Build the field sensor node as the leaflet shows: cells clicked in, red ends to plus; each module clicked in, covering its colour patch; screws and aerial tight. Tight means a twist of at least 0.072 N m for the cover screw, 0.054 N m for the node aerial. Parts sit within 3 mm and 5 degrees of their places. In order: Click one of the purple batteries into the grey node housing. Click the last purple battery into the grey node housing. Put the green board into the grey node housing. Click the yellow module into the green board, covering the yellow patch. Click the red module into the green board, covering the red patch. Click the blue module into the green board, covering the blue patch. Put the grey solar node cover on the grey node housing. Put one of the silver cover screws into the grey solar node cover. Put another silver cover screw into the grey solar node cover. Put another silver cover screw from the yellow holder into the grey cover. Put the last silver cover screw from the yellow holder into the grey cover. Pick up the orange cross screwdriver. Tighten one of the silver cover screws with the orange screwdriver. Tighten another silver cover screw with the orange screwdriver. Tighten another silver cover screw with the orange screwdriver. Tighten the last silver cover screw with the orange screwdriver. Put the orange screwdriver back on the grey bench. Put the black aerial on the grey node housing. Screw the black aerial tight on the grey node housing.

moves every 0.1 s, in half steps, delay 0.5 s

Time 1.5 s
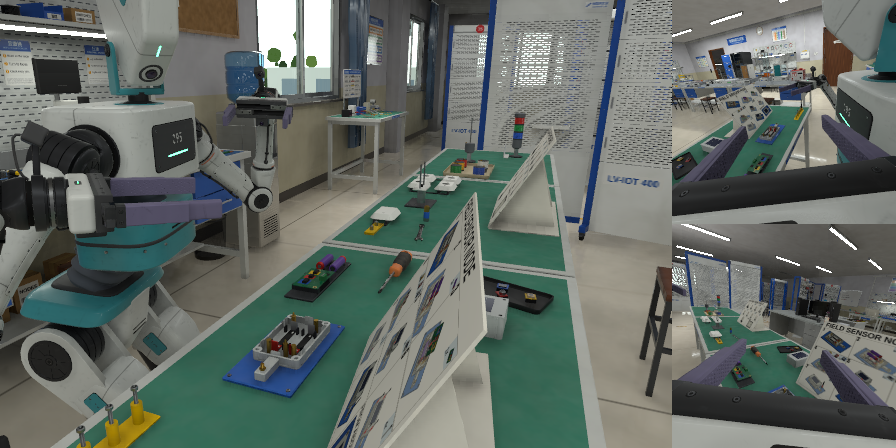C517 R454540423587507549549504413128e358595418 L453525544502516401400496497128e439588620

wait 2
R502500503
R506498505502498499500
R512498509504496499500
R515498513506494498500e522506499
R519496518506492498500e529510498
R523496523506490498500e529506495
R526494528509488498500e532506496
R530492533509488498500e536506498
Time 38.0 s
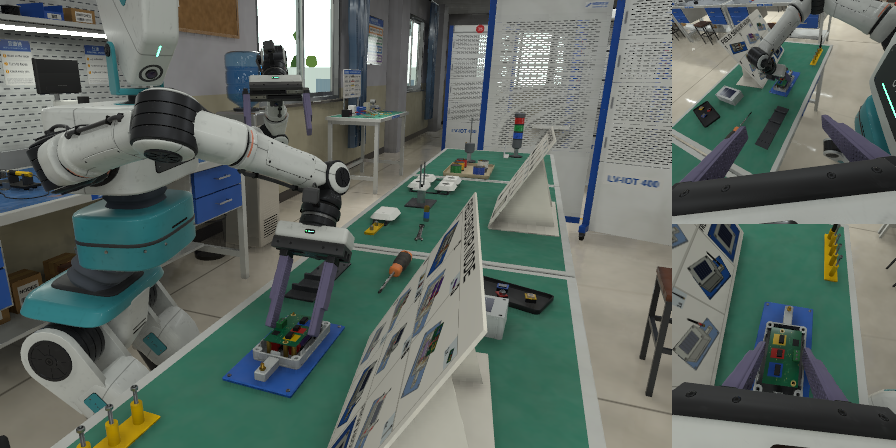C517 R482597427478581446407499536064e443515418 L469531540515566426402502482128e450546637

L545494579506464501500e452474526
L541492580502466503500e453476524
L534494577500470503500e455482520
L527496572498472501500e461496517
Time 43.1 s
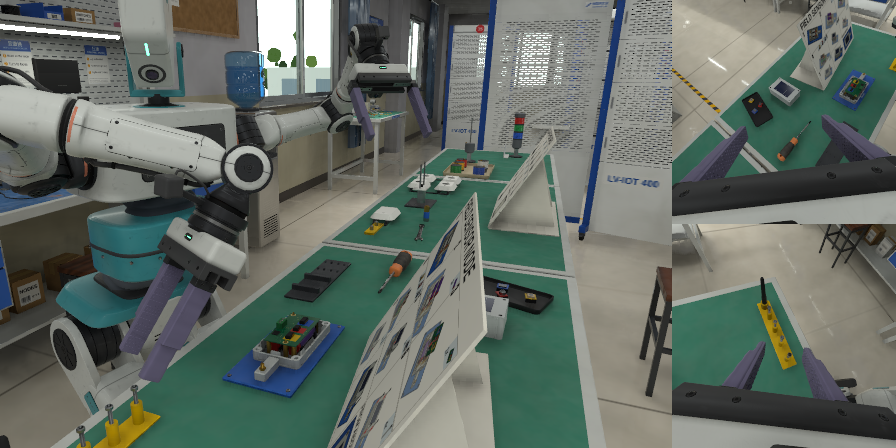C517 R440582380454581464438500578064e400508393 L534529513526577441408500460128e500525609

L586548442498470497460e532488446
L586548442498470497462e533492437
L586548442498470497500e534500429
L585554443498470497500e530498424
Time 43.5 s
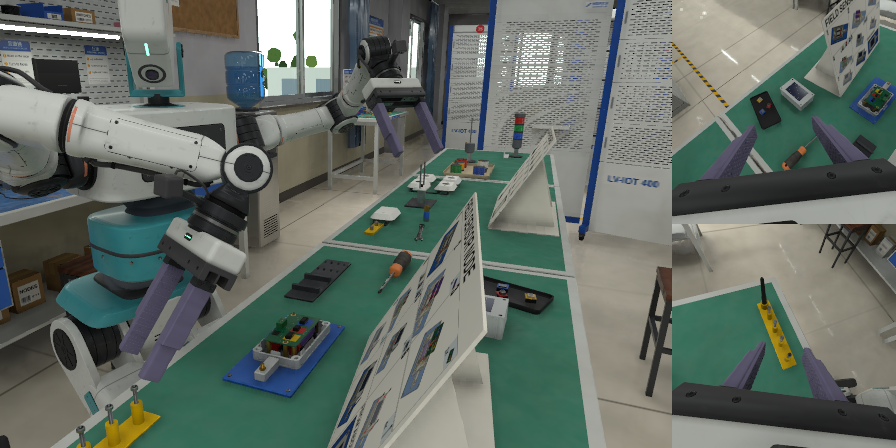C517 R440582380454581464438500578064e400508393 L546538505534577446415500447088e504525604

L582558445498470497500e526502422
L578562448498468497500
L570572454499468498500
L563582460499470498500
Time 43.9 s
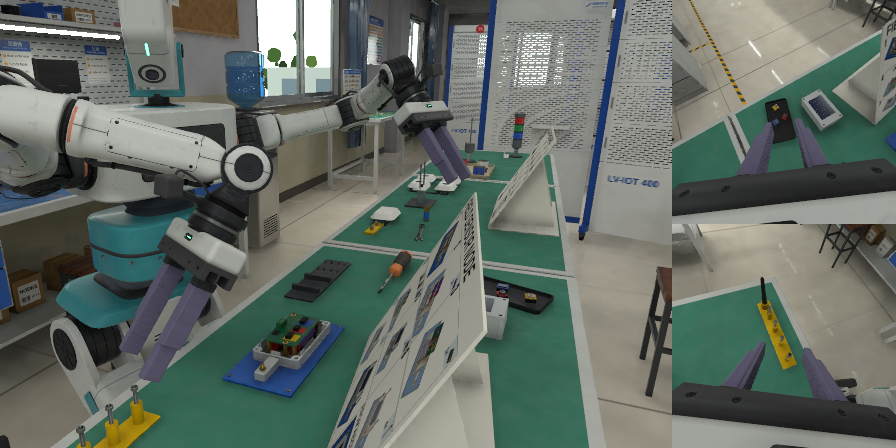C517 R440582380454581464438500578064e400508393 L565549492546576454429500430031e512523590

L550594470499470496500
L537596479499472496500
L520582490498478497500
L509558498498484497500
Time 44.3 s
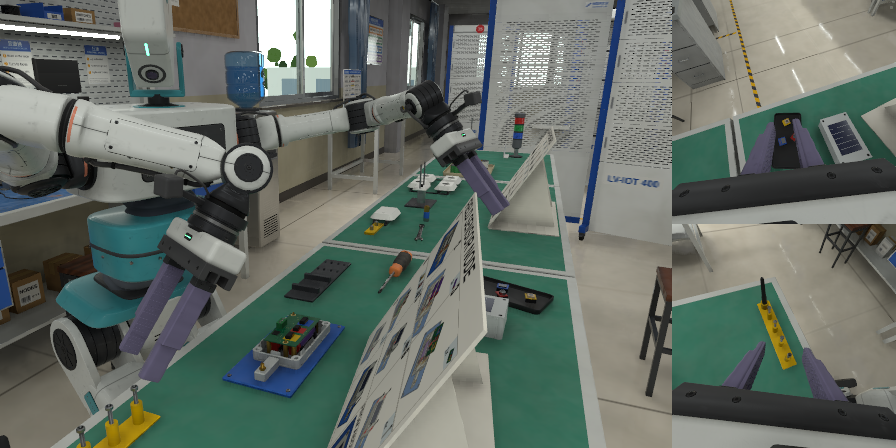C517 R440582380454581464438500578064e400508393 L583563480555576465447500415031e518524572

L503530500499490498500
hold
L500500500
hold
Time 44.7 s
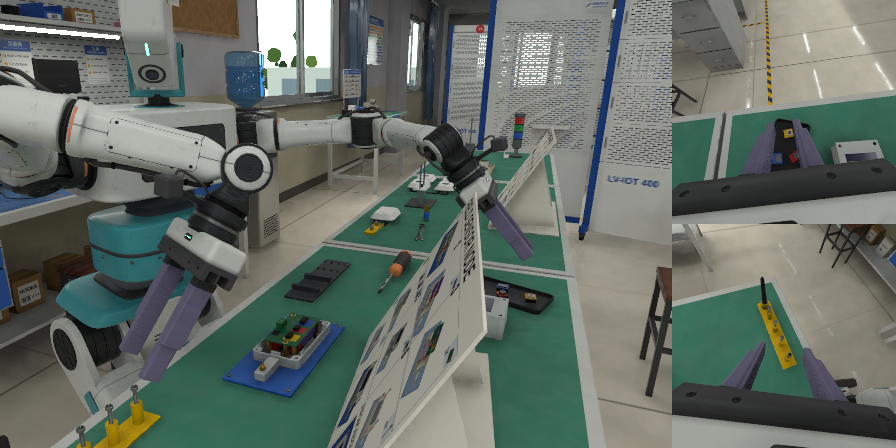C517 R441582380454581464438500578064e400508393 L594583473562575479467500405031e520531556

L503502500
L509516496502504499500
L513530490502506499500
L513536490500506500500
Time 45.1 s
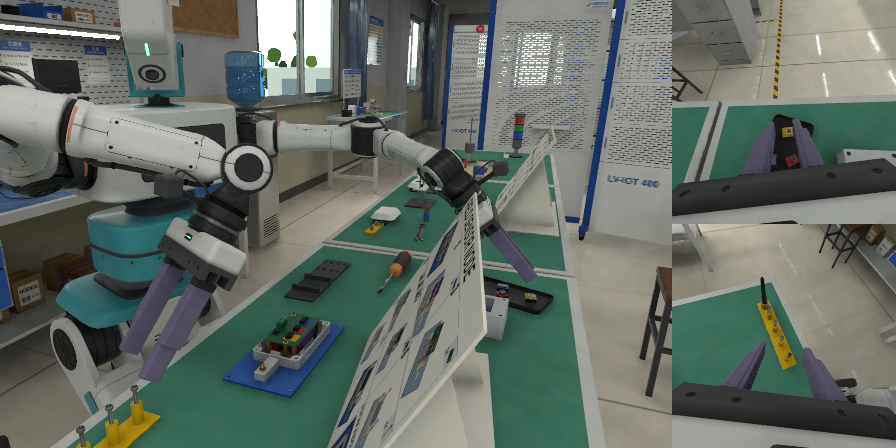C517 R440582380454581464438500578064e400508393 L595591473565574483475499403031e520535552

L508534494500504500500
L503528498500502500500
L502524499
hold
L499504498
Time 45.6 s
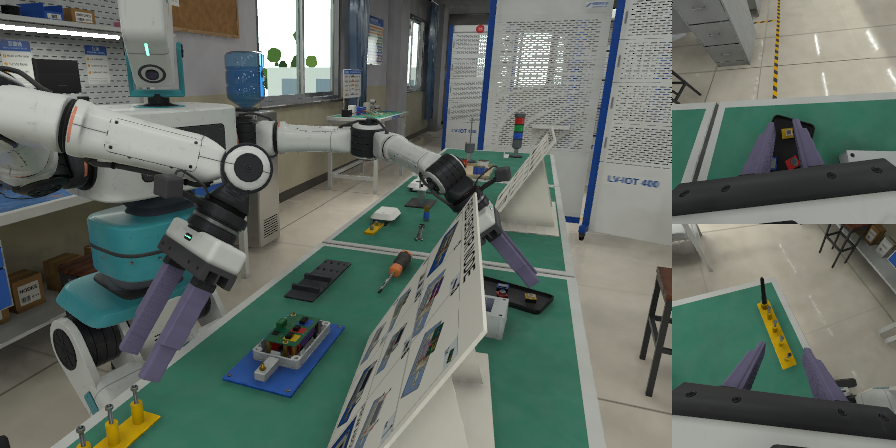C517 R440582380454581464438500578064e400508393 L597594472565574482473500404031e520537551

hold
L500500500500500500469
hold
hold
